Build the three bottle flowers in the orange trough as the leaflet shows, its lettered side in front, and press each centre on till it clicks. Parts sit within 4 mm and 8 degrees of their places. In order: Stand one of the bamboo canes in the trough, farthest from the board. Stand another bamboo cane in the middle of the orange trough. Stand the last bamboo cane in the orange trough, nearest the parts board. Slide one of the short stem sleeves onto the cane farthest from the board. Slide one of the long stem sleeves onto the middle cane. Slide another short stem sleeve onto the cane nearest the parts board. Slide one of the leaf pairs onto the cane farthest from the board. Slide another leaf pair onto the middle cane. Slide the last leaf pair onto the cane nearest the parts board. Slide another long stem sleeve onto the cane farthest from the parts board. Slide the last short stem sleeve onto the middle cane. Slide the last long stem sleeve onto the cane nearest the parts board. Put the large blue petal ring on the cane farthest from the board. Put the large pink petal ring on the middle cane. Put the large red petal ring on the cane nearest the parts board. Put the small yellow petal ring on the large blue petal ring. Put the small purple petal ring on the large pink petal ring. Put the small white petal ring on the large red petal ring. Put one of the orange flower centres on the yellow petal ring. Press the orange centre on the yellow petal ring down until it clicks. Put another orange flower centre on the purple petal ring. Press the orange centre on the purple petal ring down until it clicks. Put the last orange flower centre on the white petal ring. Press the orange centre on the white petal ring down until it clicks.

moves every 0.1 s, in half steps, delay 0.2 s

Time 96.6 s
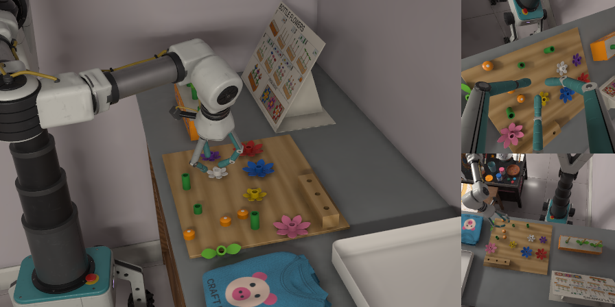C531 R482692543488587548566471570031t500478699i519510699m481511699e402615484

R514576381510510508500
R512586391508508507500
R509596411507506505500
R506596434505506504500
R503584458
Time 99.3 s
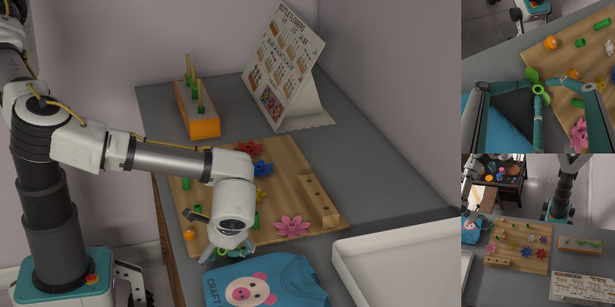C531 R485724516487582556573470561030t500478699i519511700m481511700e411628491

Rt500506500i496497500m504497500
Rt500504499i496497499m504498499
Rt500507497i491494496m509495496
Rt500510496i486492494m514493494
Rm513493495
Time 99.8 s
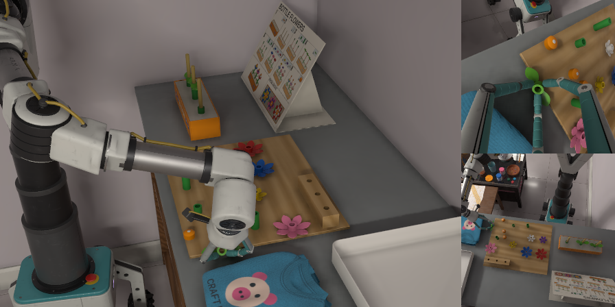C531 R485725516487582556573470561019t500485699i514508700m486508700e411628491

R497494503e510498506
R498480506
R498462510499498497500
R494440532498492495500
R488422558495486490500
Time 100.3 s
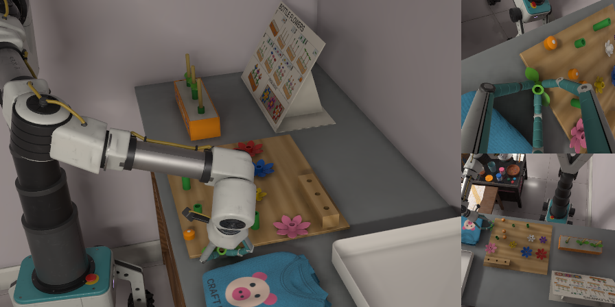C531 R485723516487582556573470561016t500486698i513507699m487507699e410626490

R485414589493478484500
R482416611493472480500
R481426626492468477500
R481432632492466477500
R479440636490466477500
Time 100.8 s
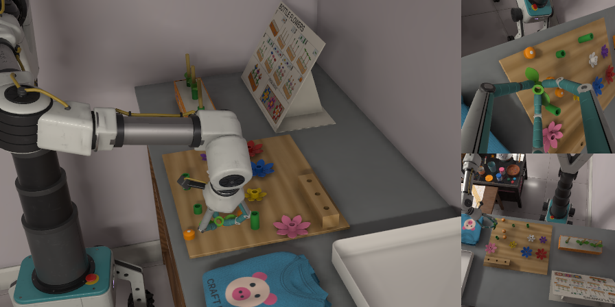C531 R484709531488585551561466572016t500486698i513507699m487507699e404619485

R479444638490464477500
R480448640489464479500e529498513
R480450640491462479500e544506524
R482454641490462481500i487494495m512493495e556512533
R479458642490462481500e562518539
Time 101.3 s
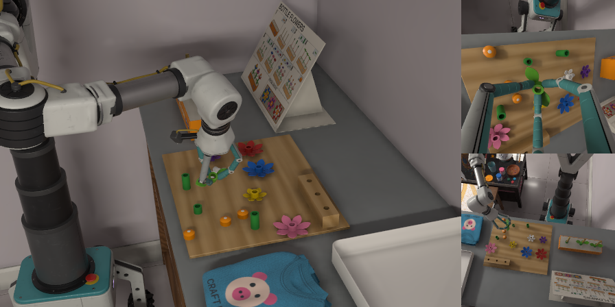C531 R480696561491591540532465588016t500486698i513507699m487507699e407618487

R479460642488462480500
R479462642488460482500
R478462644488460482500
R480464645487460484500
R478466644487460484500
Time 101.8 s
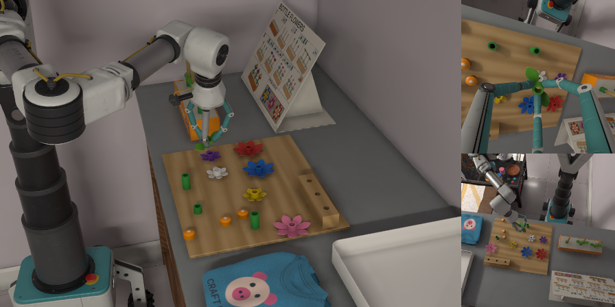C531 R477689586493595530505470595016t500486698i512507699m486507699e423623498

R480466645486458486500e596506606
R478468644486458486500
R480470645485458488500
R478472646485458488500
R478474646485458490500
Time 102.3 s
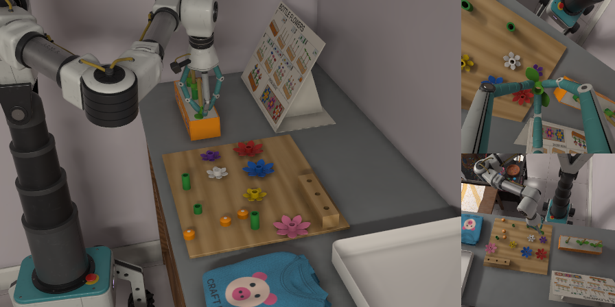C531 R473682618496598517470482594016t500486698i512507699m486507699e444624522

R478476646485458490500
R478478644487458490500
R479484636486460492500
R482488624488464493500e527474639
R486496597489472496500
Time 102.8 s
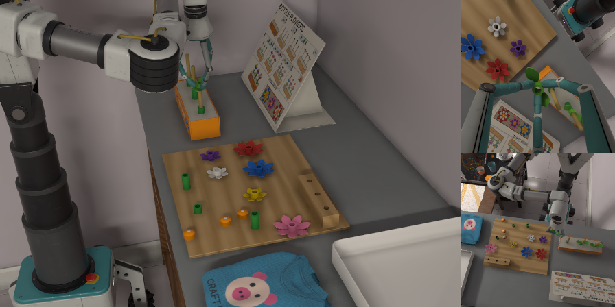C531 R470678647498600506443495582016t500486698i512507699m486507699e458621554

R488502568493480495500
R492504538497488497500
hold
hold
hold
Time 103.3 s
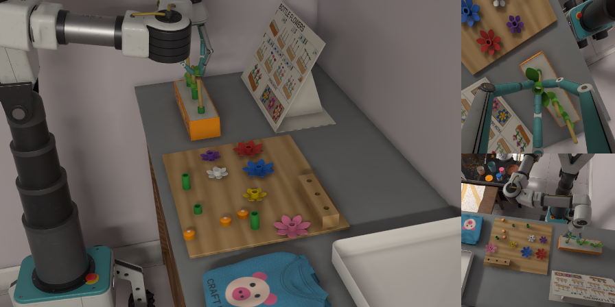C531 R469678661500600500432500573016t500486698i512507699m486507699e460619570

hold
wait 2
R497496503
R497496503499500502500
hold
R497498501
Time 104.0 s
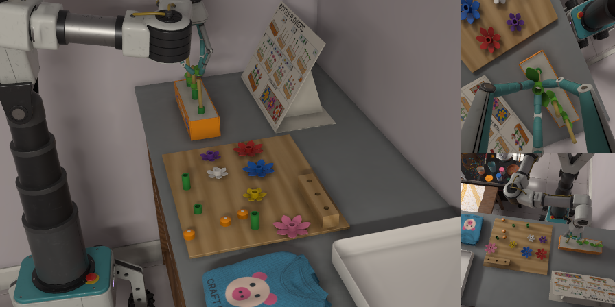C531 R468678661501600500431500573016t500486698i512507699m486507699e460619570

Rm514494495
hold
R497500501501498498500
R496504500505492491500
R494510498511486483500
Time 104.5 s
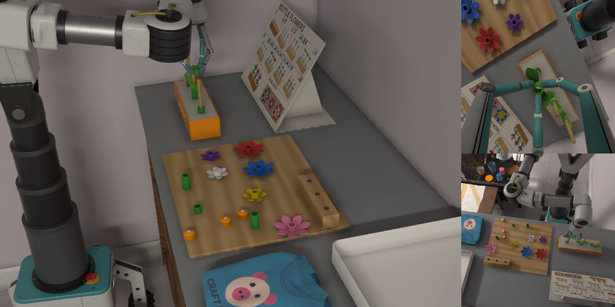C531 R468678661500600500431500572016t500486698i512507699m487507699e460619570

R493516495515480478500
R491518495516478476500
R495518496511484483500
R494520498
R497528501501496496500
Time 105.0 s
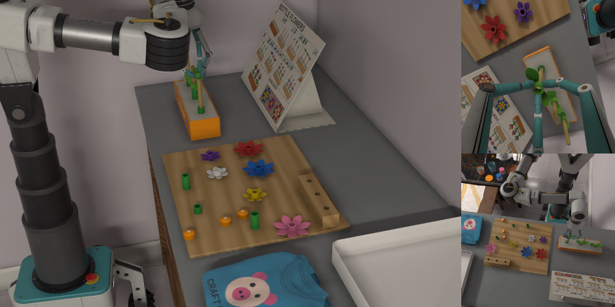C531 R469682660513599510423504563016t500486698i512507699m487507699e459622563

R497540503
R497554503
R497564501
R497570501
R497572501
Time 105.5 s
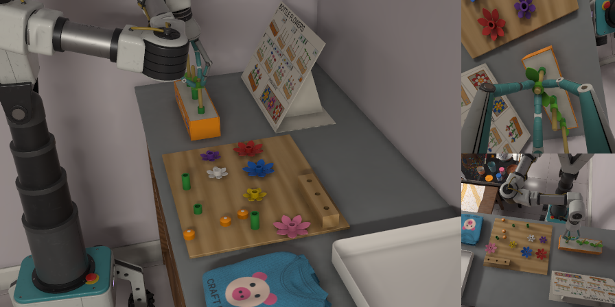C531 R468692661514598510422504562016t500486698i512507699m487507699e458627562

R497566501
R497558501
R497540501
R497524501
hold
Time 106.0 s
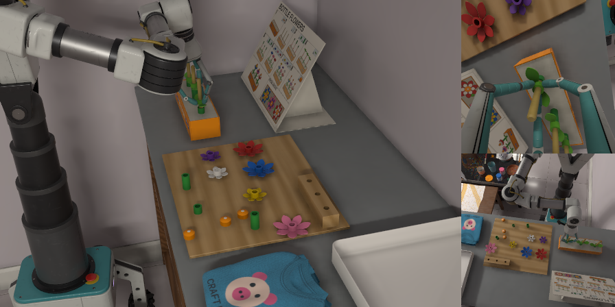C531 R468704660514598510422504562016t500486698i512507699m487507699e456634562

hold
hold
R497500501t500506499i490495497m510495497
Rt500502499i497498499m503498499
Rt500499500i501500500m499500500
R497496501t500499500i501501500m499501500
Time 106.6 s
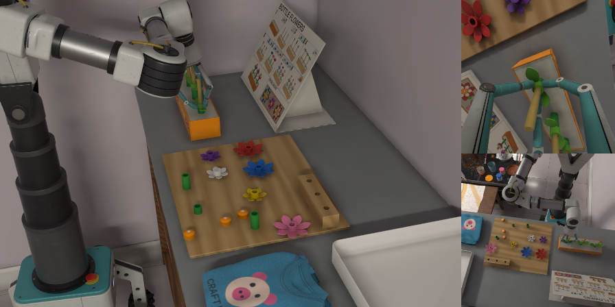C531 R468705660514598511422505562017t500486699i513508699m486507699e456635561

R497492501t500498500i501501500m499501500
R499486502t500498500i502501500m498502500
R499472504t500494500i505503500m495503500
R497456503t500489500i509505500m491506500
R497426503
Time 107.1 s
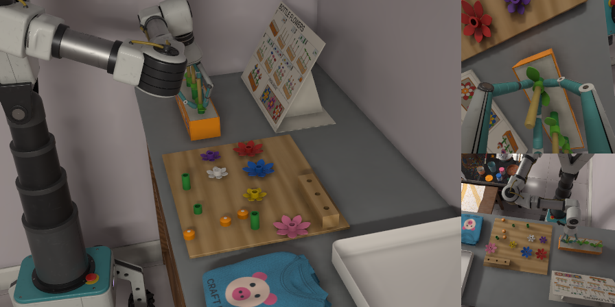C531 R468703660514598511422504562025t500482699i516510699m483510699e456634561

R497400501t500494501i505503500m496503501
R498386495500502500500e516436493
R496390481499506502500
R494422448499516504500
R493458414499524508500
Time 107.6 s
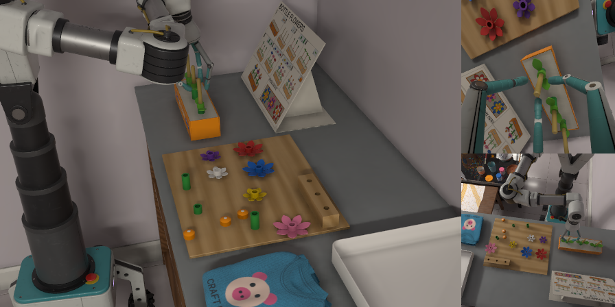C531 R468685660514598511423504563044t500472700i524514699m475514700e459624561

R489498384498532510500
R488524371498536510500
R488540366498538510500
R489548369498538510500
R488554371496538509500
